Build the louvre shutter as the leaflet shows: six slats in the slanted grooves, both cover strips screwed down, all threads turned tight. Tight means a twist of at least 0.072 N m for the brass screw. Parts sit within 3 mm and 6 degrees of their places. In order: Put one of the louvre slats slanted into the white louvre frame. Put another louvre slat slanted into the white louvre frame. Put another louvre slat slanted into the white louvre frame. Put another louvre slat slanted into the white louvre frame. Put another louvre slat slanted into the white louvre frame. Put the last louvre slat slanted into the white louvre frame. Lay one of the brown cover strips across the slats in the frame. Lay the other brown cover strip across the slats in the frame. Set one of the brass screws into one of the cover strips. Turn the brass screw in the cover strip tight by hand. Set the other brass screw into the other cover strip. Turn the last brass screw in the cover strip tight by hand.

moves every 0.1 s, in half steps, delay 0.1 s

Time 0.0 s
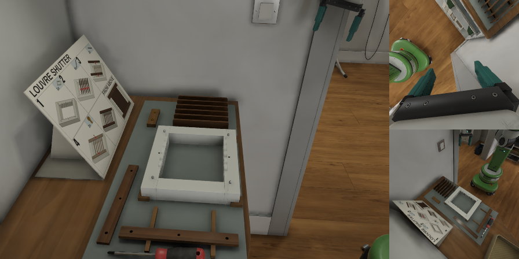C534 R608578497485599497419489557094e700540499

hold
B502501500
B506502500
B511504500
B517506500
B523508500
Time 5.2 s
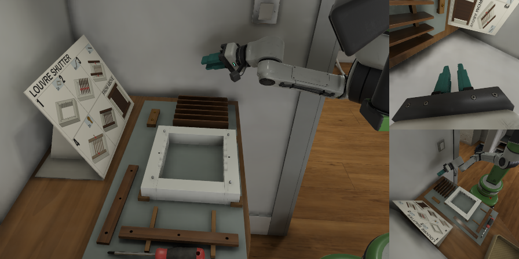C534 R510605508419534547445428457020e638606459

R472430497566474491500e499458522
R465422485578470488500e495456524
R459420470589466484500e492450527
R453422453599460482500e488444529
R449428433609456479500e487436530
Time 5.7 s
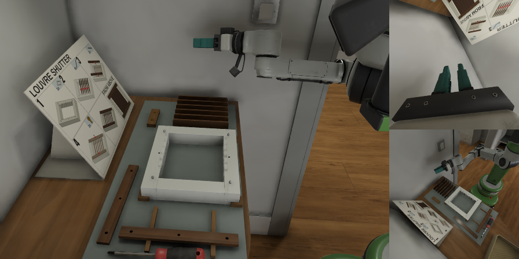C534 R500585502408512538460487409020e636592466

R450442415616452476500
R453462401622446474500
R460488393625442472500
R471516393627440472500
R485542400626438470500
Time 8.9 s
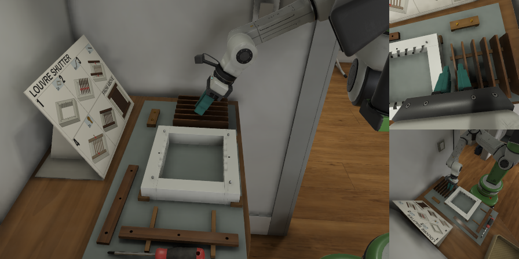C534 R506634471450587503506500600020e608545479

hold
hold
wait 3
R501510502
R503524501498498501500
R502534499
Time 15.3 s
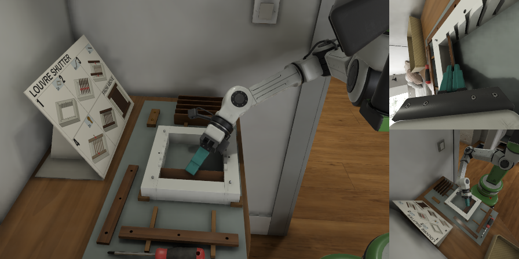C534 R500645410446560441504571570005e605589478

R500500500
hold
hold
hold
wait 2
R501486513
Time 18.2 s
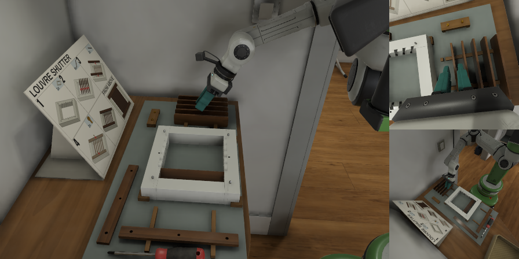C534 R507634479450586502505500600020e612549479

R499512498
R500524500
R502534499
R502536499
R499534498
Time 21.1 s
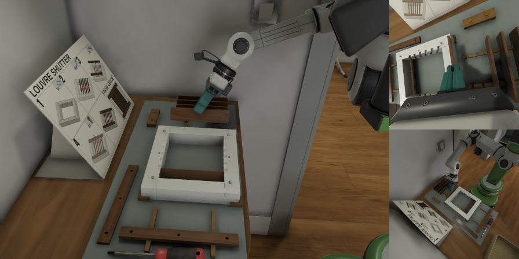C534 R505630460448582476505531595005e614558479

R491504423464500502500
R491502423464500502500
R492502425464500502500
R493502427464500502500
R493506427467500503500
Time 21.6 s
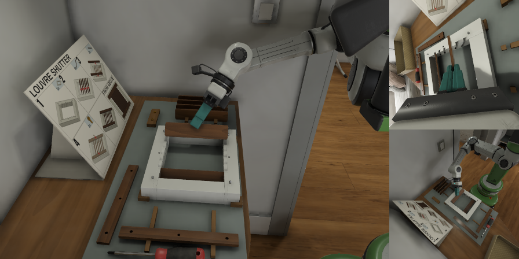C534 R503631440447569451505560580005e614574479

R494510431472500501500
R495516448483500501500
R497518467492500501500
R499514483
hold
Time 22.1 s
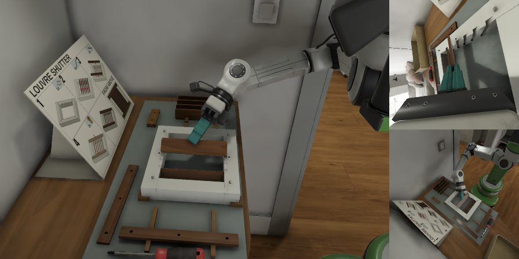C534 R501634428446561442504571570005e613584478

hold
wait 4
R499504494
R499510487
R499514483
R500516485
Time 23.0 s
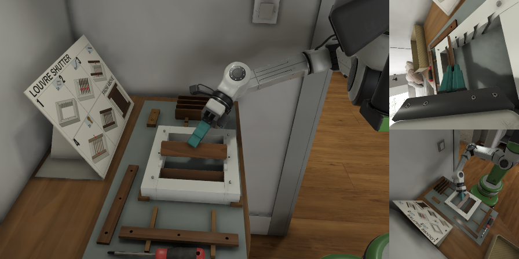C534 R501636426446561442504571570005e612585478

R501518482
R499520478
R499522477
R498524475
R499522477
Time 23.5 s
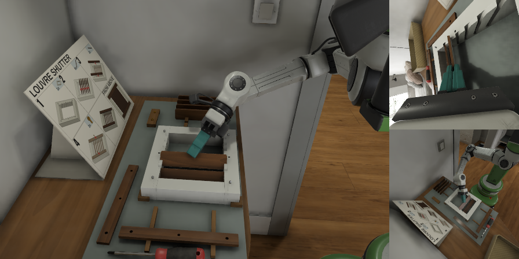C534 R501641421446561442504571570005e610588478

R499520478
R500512489
R500504496500500500510
R500500500500500500507
hold
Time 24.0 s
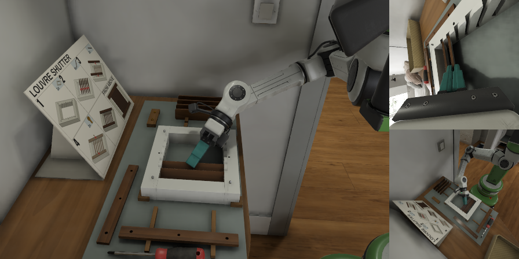C534 R501645418446561442504571570005e608589478

hold
hold
hold
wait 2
R501486513
R502470530500500500508
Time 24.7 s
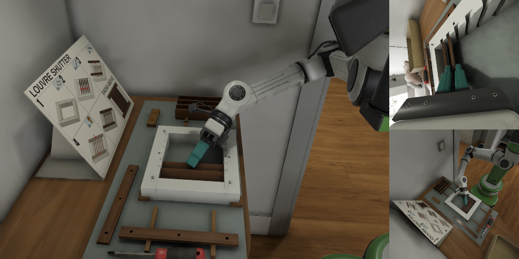C534 R501645418446561442504571570012e609589478

R505452552504500498500
R505446572511500500500
R508462590523500499500
R510484600534500498500
R510492605539500499500
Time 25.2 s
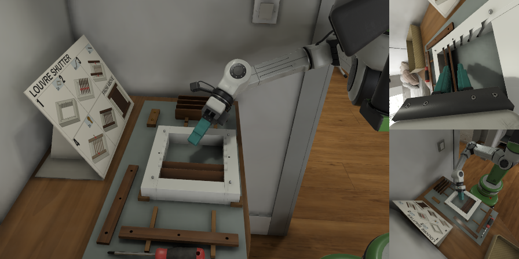C534 R502635436447568449505562578020e614575479

R511494606539500499500
R511494606540500496500
R511492606540500496500
R509492607540500498500
R511492606540500498500
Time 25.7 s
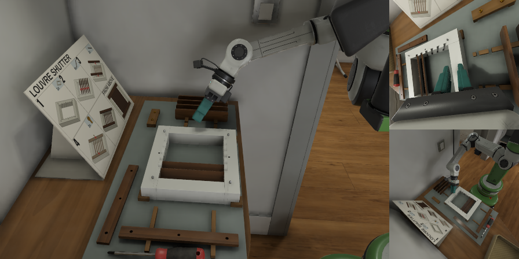C534 R505633464448582476505530595020e615560479

R511492602539500499500
R510494594534500498500
R507506567525500498500
R502516536514500498500
R502514514
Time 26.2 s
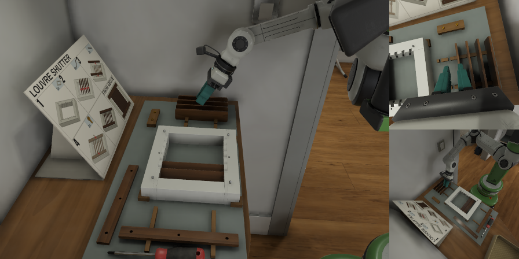C534 R507633486450586501505502600020e614553479

hold
hold
hold
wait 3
R500510500
R499524498
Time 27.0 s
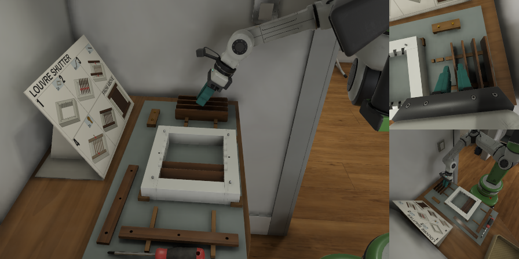C534 R508634488450587502505500600020e614553479

R499534498
R500536500
R503534501
R502526499
R499514498
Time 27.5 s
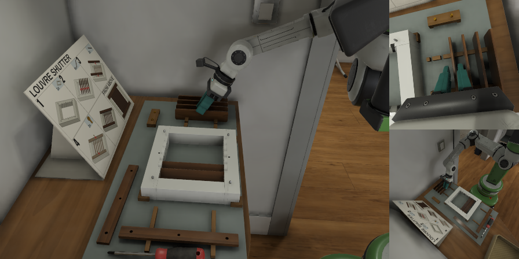C534 R508643487450587502505501600020e612558480

hold
hold
R501498502502502499480
hold
R500500500500500500500
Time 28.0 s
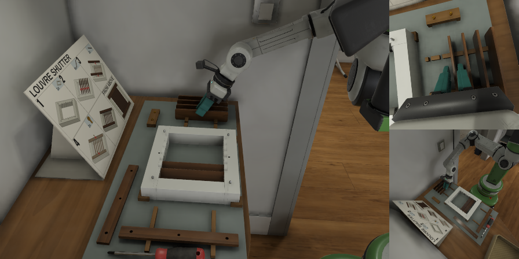C534 R507644487450587503506500600018e611558480

hold
hold
hold
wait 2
R500482500
R500462500
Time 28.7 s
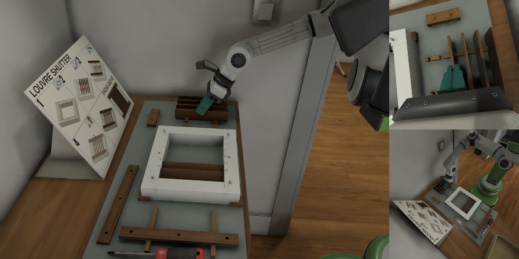C534 R508644487450587503506500600005e612558480

R501438497
R500426489496500502500
R498444464483500501500
R491472439470500502500
R489494424464500502500
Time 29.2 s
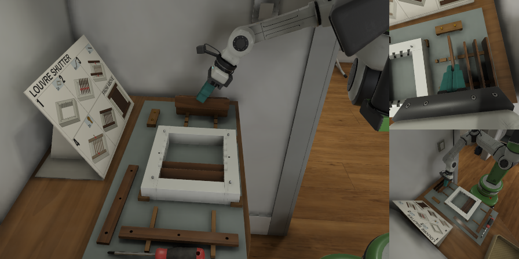C534 R507630482450586496506508599005e615553479

R493502423464500502500
R493504423464500502500
R490504421464500502500
R490504421464500502500
R491504423464498502500
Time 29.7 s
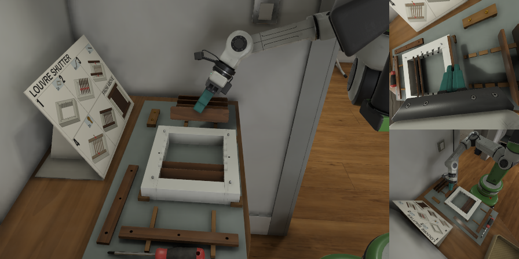C534 R505630464448581471506537593005e616563479

R493502423464498502500
R491502423464500502500
R493506427467500503500
R492510431471500504500
R497516447481500502500
